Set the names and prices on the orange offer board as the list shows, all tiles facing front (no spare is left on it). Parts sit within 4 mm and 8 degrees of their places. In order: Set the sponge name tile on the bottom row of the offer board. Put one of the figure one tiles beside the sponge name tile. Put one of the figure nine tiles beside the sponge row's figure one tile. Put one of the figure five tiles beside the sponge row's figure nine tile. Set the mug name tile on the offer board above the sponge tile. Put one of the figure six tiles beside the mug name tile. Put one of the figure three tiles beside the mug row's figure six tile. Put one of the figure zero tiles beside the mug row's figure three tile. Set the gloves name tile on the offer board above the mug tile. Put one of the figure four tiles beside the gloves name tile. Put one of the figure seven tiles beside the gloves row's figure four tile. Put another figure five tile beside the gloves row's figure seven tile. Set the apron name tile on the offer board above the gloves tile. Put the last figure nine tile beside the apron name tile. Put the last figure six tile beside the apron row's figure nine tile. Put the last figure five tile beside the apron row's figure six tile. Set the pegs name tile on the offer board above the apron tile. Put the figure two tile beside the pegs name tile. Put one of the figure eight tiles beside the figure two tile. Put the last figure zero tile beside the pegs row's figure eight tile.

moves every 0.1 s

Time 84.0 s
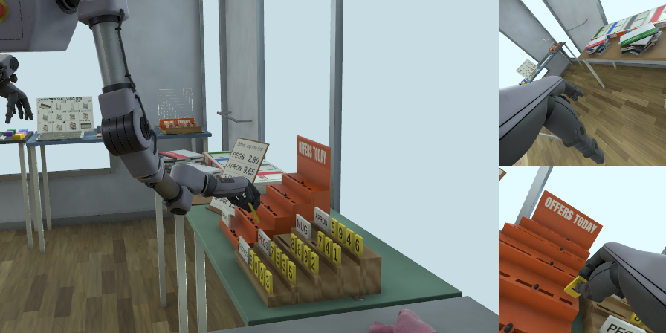C511 R497605645552581526582444512000t514539624i521554626m505555625r488543556l472540551e431539562 L290549755500600500476500403096t515512623i526395624m505394625r484394622l460398603e282525654

R467515537504500495500
R471513534503500497500
R474512530502500498500
R480512523501500499500
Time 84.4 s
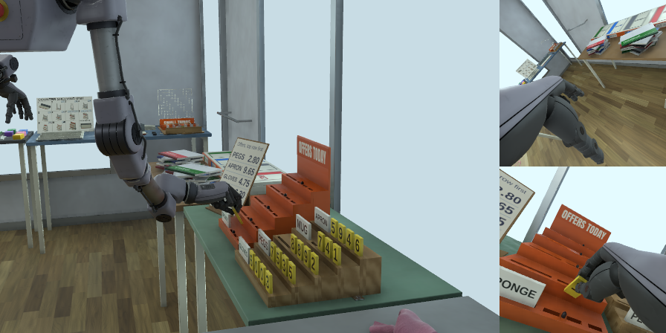C511 R485611659556577529579439510000t514539624i521554626m505555625r488543556l472540551e422542578 L290549755500600500476500403096t515512623i526395624m505394625r484394622l460398603e282525654

R485512517
R493511509
R497510503
R500506500
